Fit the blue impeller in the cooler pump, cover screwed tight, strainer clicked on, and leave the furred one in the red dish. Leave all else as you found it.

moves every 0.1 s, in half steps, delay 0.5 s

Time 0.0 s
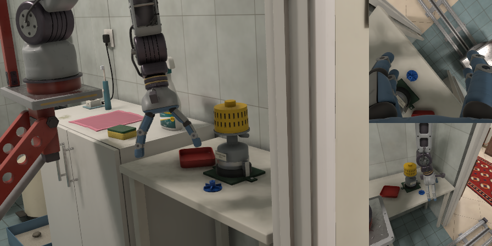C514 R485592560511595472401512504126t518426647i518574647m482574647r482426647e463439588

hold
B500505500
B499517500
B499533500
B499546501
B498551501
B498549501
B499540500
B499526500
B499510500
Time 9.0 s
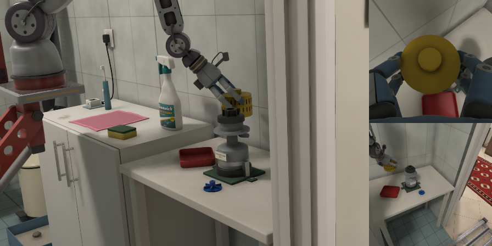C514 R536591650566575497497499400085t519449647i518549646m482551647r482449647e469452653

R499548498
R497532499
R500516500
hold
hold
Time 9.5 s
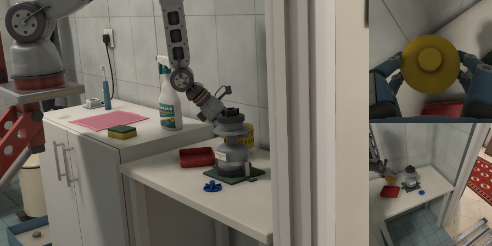C514 R536616652566575498498499400085t519449647i518549646m482551647r482449647e481475654

R500502500t500517500i500473498m500473498r500526498
R500500500501502502500t500501500i500500501m500500501r500500501
R498498501t500499500i500501500m500501500r500499500
hold
R500500500t500499500m500499500
Ri500500501m500501500r500499500
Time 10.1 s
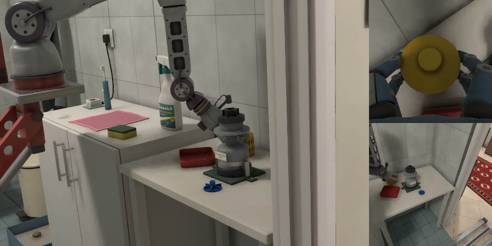C514 R536620651566575498498499400085t519449647i518550646m482551647r482449647e482479654

Rt500496500i500504500m500504500r500496500
R497496499t500492500i500508500m500509500r500491500
R490482499t499491500i500510500m500510500r500490500
R481464500t499493500i500508500m500508500r500492500
R475450502m500503500r500497500
R471444502t500499500
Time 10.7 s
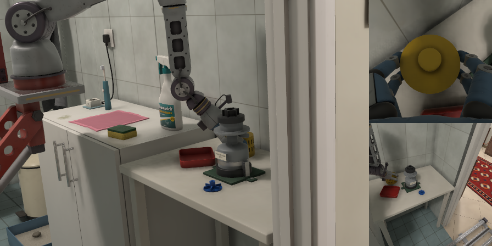C514 R536620652566575498497500400092t519445647i518553647m482554647r482445647e482478654

R472448501
R479460501
R488478500
hold
hold
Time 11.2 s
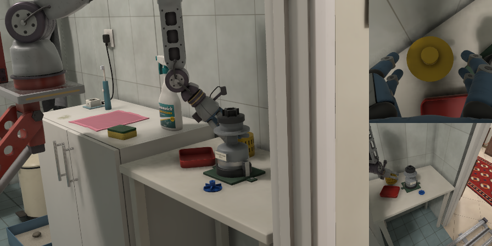C514 R531609652566575498497500400112t518435647i518563647m482564647r482435647e478468654

hold
hold
R502480499509510506500t500503500i500499500m500499500r500501500
R502460496517520513500t500506500i500495500m500496500r500505500
R500452493519526514500t500509500i500492500m500492500r500508500
R501458490517528515500t500510500i500490500m500490500r500510500
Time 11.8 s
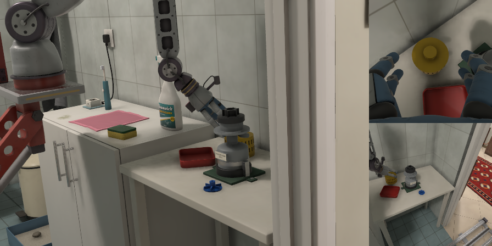C514 R528604652566575498497500400112t518436647i518563647m482564647r482436647e475462654

R501460487517528515500t500508500i500496500m500490500r500510500
R504462483517528515500t500505500i500496500m500496500r500504500
R503466479517528515500t500501500i500499500m500501500r500499500
R502470477516530514500t500502501i500486500m500488500r500512500
R503472475514530515500t500496500i500499500m500499500r500501500
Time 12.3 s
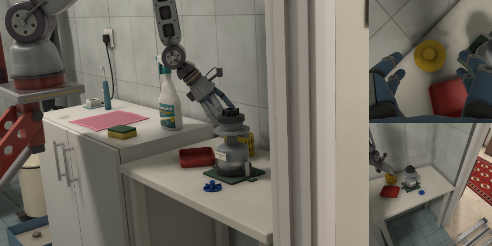C514 R528595650557582497479511403095t518445647i518556647m482557647r482443647e469452654

R502474473514530515500t500499500i500499500m500499500r500501500
R503476467513530513500t500501500i500503500
R502480466511532514500
R504482465510532512500t500502500
R502482461510532512500
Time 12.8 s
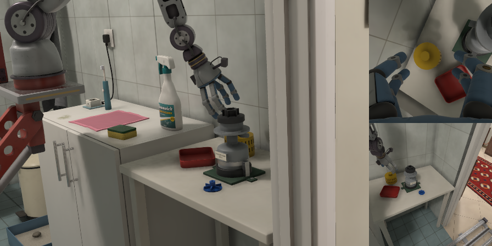C514 R528586645545589496451521415081t518449647i518547647m482547647r482453647e462443651

R502486458510532512500
R504488457509532511500
R502490458509532511500
R502488458509532514500
R502486451507534512500
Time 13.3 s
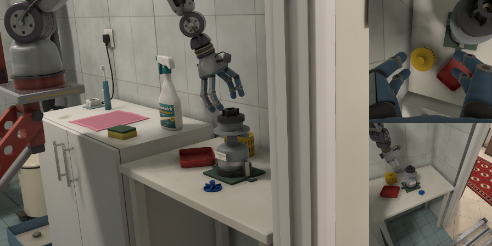C514 R528581635532595495426522437083t518450647i518549647m482550647r482451647e459440646

R504484446506534510500
R503486444506534510500
R503490448507532512500
R502492454506532513500
R503494460506534513500
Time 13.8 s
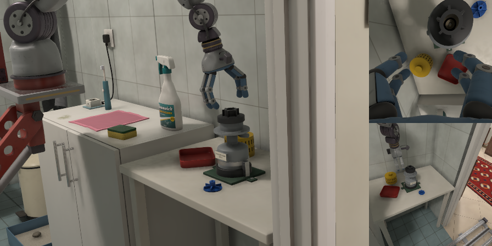C514 R528577623520598496408517465083t518450647i518549647m482550647r482451647e459441640

R504496469506534513500
R503502475506530513500
R502518485504522510500
R500530493502512506500
R501524497
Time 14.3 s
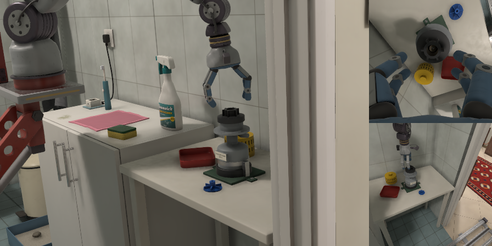C514 R529575610508600498400508496083t518450647i518549647m482550647r482451647e460445632

hold
R500500500
hold
R500502500t500501500i500499500m500499500r500501500
R498520501t500505500i500496500m500496500r500504500
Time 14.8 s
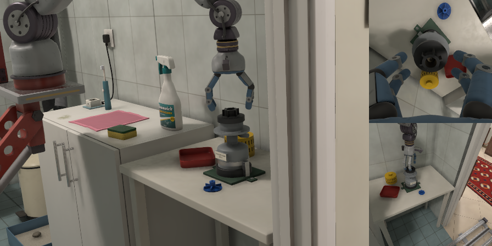C514 R529579606500600500401500514083t518450647i518549647m482550647r482451647e464451629

R499538503
R499540503i500496500m500496500r500504500
R500530500i500496500m500496500r500504500
R500516500t500501500i500496500m500496500r500504500
Rt500502500i500495500m500496500r500505500
Rt500503500i500495500m500496500r500505500
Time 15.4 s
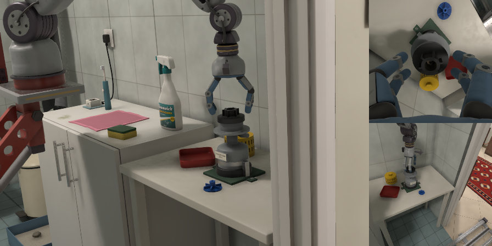C514 R529583606500600500401500514076t518454647i518547647m482547647r482453647e465454628

Rt500504500i500500499m500495500r500500499
Rt500505500i500501500m500500499
Rt500508499i500487499m500488499r500513499
Rt500525495i500462491m500464491r500537491
Rt500539487i500444476m500444477r500554478
R500500500t500543484i500441471m500441472r500558473
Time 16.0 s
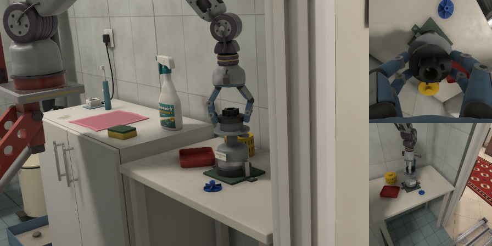C514 R529587607500600500401500514069t518458647i518543647m482542647r482457646e467456628

hold
Rt499541485i500443472
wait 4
R502498499
hold
R502498499499502498500
hold
hold
R502498499500480500500
R502498499500454500500
R502498499499426498500
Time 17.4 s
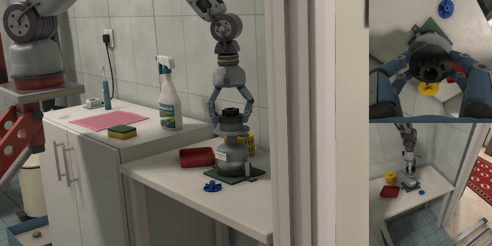C514 R529587607500600500401500513062t520461646i518539646m482540646r482461646e467456628

R502498499499406498500
R502498499500396500500
R502498499500394500500i501442472m501443473r501557473
R502498499499394498500i501442472m501442472r501557473
R502498499501394497500
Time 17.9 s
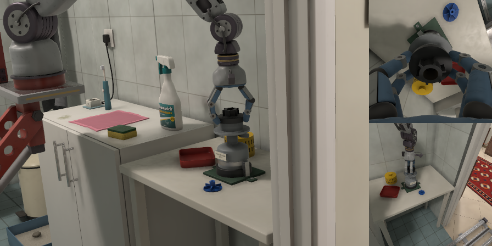C514 R529587607500600500402500482062t520461646i518539646m482540646r482461646e467456628

R502498499502396499500i501442472m501442472r501557473
R502498499500396500500i501442472m501442472r501557473
R502498499500394500500i501442472m501442472r501557473
R502498499502394499500t498540485i501442472m502442472r502557473
R502498499502394499500i502442472m502442472r502557473
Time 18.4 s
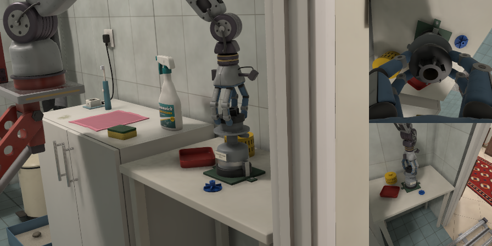C514 R529587607500600500459500409062t520461646i518539646m482540646r482461646e467456628

R502498499500396500500i502443472m502442472r502557473
R502498499500396500500i502443472m502442472r502557473
R502498499502394499500i502443472m502442472r502557473
R502498499502394499500i502443472m502442472r502557473
R502498499500396500500i502443472m502443472r502557473
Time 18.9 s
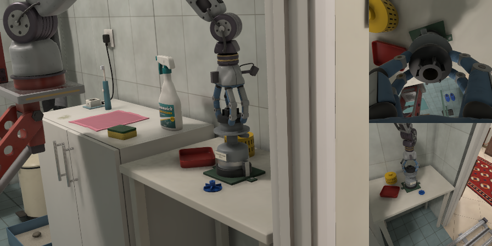C514 R529587607500600500553500415062t520461646i518539646m482540646r482461646e467456628

R502498499500396500500i502443472m502443472r502557473
R502498499500394500500i502443472m502443473r502557473
R502496499500394500500i502443472m502443473r502557473
R502496499500396500500i502443473m502443473r502557473
R502498499500396500500i502443472m502443472r502557472
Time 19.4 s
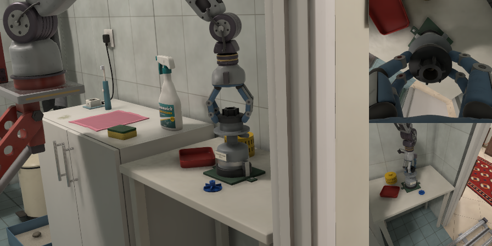C514 R529587607501600500600499496062t520461646i518539646m482540646r482461646e467456628

R502498499500394500500i502443473m502443473r502557473
R502496499498394501500i502443473m502443473r502557473
R502496499498396501500i502443473m502443473r502556473
R502498499500396500500i502443473m502443473r502556473
R502498499500394500500i503443473m503443473r502556473
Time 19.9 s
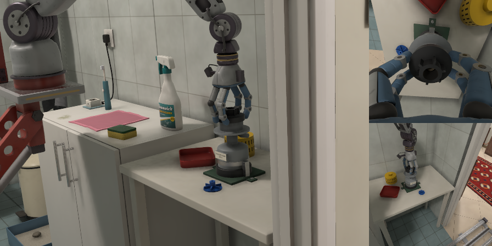C514 R529587607501600500559499581062t520461646i518539646m482540646r482461646e467456628

R502496499500394500500i503443473m503443473r503556473
R502496499500398500500i503443473m503443473r503556473
R502498499499414498500i503443473m503443473r503556473
R502498499499434498500i503443473m503443473r503556473
R502498499498462501500i503443473m503443473r503556473
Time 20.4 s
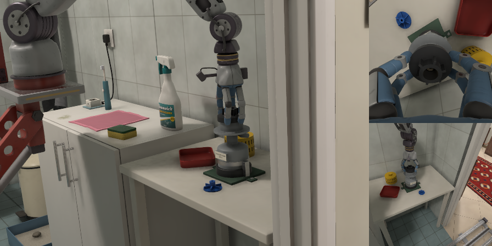C514 R529587607500600501466500594062t520461646i518539646m482540646r482461646e467456628

Ri503443473m503443473r503556473
Ri503443473m503443473r503556473
Ri503443473m503443473r503556473
Rt499531491i503454483m503454483r503545483
R502498499499498498500t499511499i501483498m501483498r501517498
